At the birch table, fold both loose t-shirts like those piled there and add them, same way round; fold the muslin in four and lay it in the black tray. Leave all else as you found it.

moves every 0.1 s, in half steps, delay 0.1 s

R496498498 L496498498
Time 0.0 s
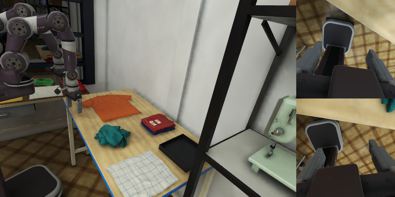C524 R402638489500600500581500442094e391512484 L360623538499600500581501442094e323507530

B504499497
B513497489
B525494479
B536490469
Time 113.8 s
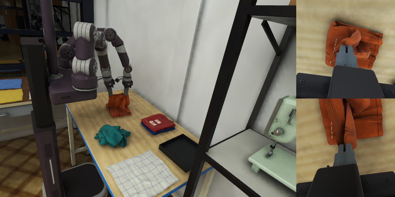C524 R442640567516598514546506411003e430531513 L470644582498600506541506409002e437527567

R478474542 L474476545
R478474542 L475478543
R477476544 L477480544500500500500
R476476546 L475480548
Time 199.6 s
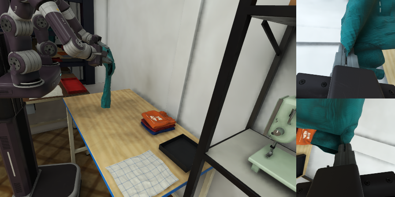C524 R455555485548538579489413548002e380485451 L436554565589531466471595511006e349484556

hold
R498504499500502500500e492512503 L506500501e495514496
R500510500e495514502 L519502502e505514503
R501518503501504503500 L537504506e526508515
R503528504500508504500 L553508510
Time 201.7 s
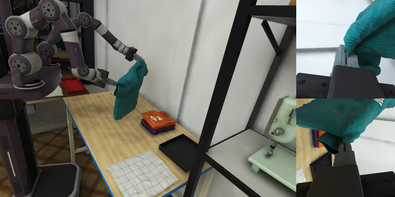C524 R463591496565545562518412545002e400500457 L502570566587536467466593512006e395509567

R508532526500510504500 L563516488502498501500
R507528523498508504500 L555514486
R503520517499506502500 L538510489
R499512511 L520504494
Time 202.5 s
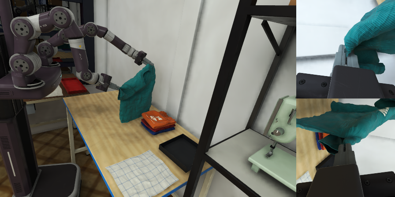C524 R466599503568547556524413543002e405507465 L518574562587537468465593513006e407523565

hold
hold
hold
hold
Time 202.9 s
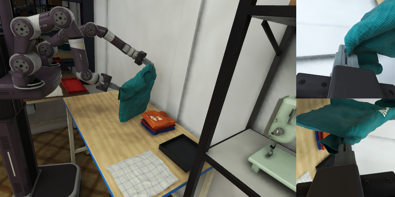C524 R466599503568547556524413543002e405507465 L518574562587537468465593513006e407523565

hold
hold
hold
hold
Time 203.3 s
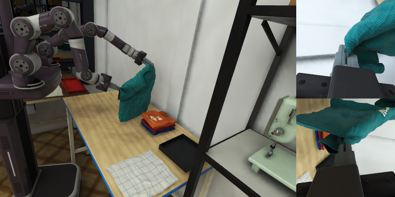C524 R466599503568547556524413543002e405507465 L518574562587537468465593513006e407523565

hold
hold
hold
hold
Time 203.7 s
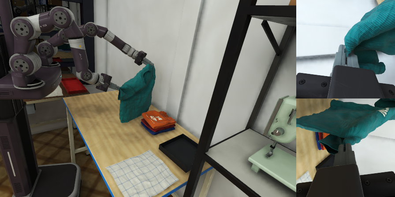C524 R466599503568547556524413543002e405507465 L518574562587537468465593513006e407523565

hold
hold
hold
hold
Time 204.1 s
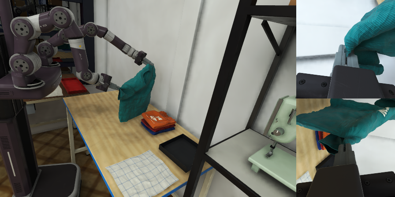C524 R466599503568547556524413543002e405507465 L518574562587537468465593513006e407523565

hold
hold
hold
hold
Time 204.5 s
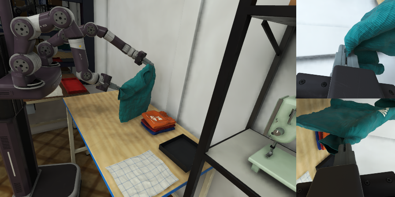C524 R466599503568547556524413543002e405507465 L518574562587537468465593513006e407523565

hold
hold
R497502501 L496502500502500501500
R495506502 L492506503
R491512505499502502500 L490512506501502503500
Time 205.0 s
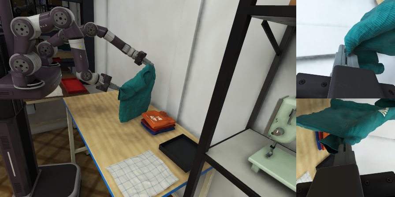C524 R466600503568547556524413543002e405507465 L518575562587538468465593514006e407523565

R487520509498502504500 L487518509
R483528512497502505500 L483524512501504503500
R480534515496504505500 L480532515502506505500
R478540518496504505500 L475540519502506505500
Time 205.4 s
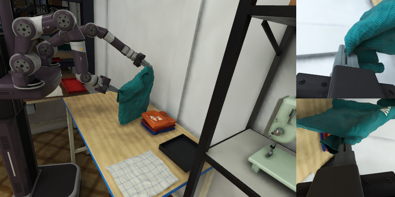C524 R463605505568550554528415544002e407509468 L515580565585540466463592515006e407524567

R475546519495504506500 L472544522502506505500
R473548520494504508500 L469546523504506506500
R471548519494504508500 L468548525504506506500
R471546519495504506500 L468548525503506508500
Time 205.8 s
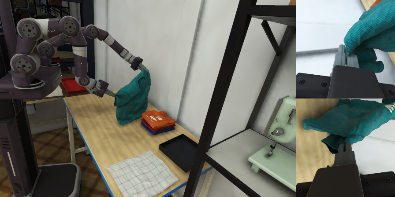C524 R458616510567555550533418547002e409515475 L509590570582545463460590519006e406527571

R470544521495506506500 L467546527503506508500
R472542522494504508500 L466546526504506506500
R472540522494504508500 L466544526504506506500
R470536521497504507500 L466544526504504506500
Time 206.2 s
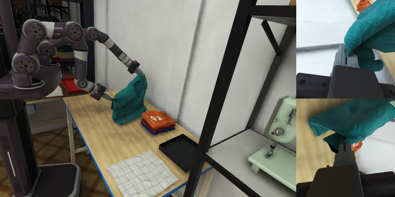C524 R452626515565561545539422549002e409522484 L503601576577549460456587523006e406531576

R470534521497502507500 L466544526504502506500
R472534522495502506500 L466542526504502506500
R470534521495502506500 L465542528504504506500
R472532522497502507500 L465542528504504506500
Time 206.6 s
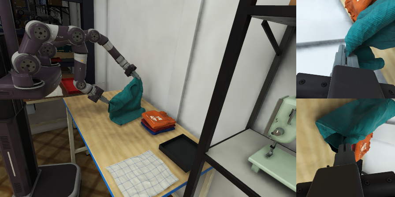C524 R446635520563566541544426550002e407527492 L495611582574554460453584526006e405534581

R472532522497502507500 L464540529504502506500
R470530521497502507500 L462538528506502507500
R470528521497502507500 L462540528506504507500
R470528521497502507500 L462540528504504506500
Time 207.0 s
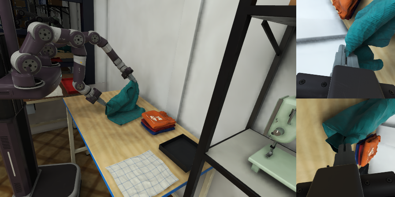C524 R440642526560570538549430552002e403532500 L487621589570559460449581530006e403538586

R470528521495502506500 L462538528504502506500
R472528522495502506500 L461538530504502506500
R472526522497502507500 L461538530504502506500
R470526521496502509500 L462540528503502508500
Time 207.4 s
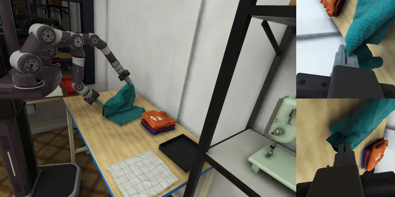C524 R434649531557574535553434553002e399536507 L479630597567563460447578533006e401543592

R470526521496502509500 L462538528504504506500
R473524520497502507500 L462538528506504507500
R473524520497502507500 L462538528506502507500
R473524520497502507500 L462538528504502506500
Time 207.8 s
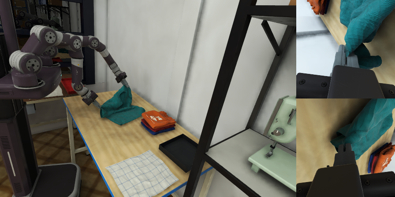C524 R428655536553579531558439554002e394540512 L471639604562567460443574536006e399548597

R473522520497502507500 L461538530504502506500
R474522518497502507500 L462538528504502506500
R474522518497500505500 L464538529505502504500
R474522518497498505500 L464538529505500504500
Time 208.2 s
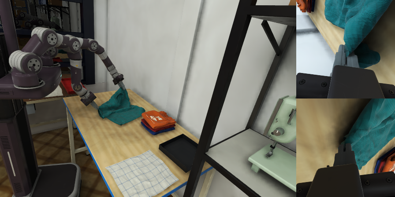C524 R422660541550582528562444555002e390544517 L463648611559571460441571539006e396554601

R475520519497500507500 L462538528505500504500
R475520519497500507500 L462538528504502506500
R475520519497500507500 L462538528504502506500
R475518519497500507500 L461538530505500504500
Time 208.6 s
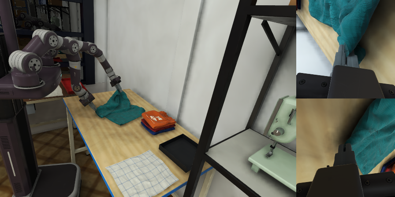C524 R417666546546585526564448556002e387548521 L455657618556574461439568541006e392562606

R474518518497500505500 L462538528505500504500
R475518515497500505500 L462536528504502506500
R479516517497498505500 L465534528505502504500
R480514515497498505500 L468532525505500504500
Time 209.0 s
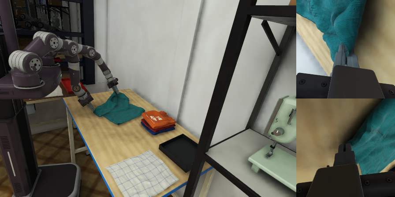C524 R412670551542588523567453558002e384551524 L447666625552577463437564544006e388570609

R481512511497500505500 L473526520503500504500
R485508508 L477520516503500504500
R490506506498500504500 L481516511
R494504504 L488508507502500501500
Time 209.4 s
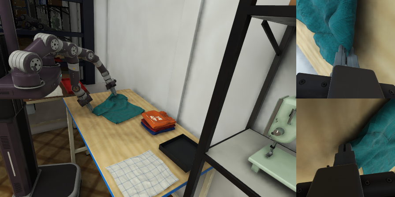C524 R408673554539589522568456559002e382553526 L442672630550578464436562545006e384577611

R496502500 L494504504
hold
L497498496
hold
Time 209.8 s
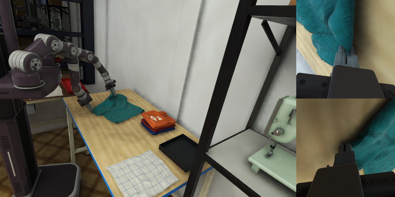C524 R408673554538590522568457559002e381554526 L441674631550579464436562545006e383579611

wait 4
L499496497
hold
hold
hold
R499498497500500500510 L497496496500500500506
R497496496500500500520 L496496498500500500516
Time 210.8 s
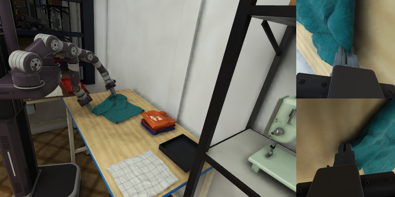C524 R408673554538590522568457559002e381554526 L441673631550579464436562545008e383579611

R497494496 L496494498
R497492496500500500506 L496492500500500500506
R495490496 L493488501
R492486494 L492484503
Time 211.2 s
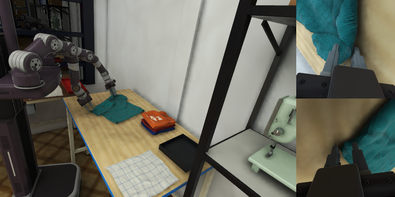C524 R407672554538590521568457559028e381553526 L440673631550579464436562545028e383578611

R490478493 L488480506
R488470492 L483472507
R486458491 L477460511
R489444490500500500504 L472450513500500500504
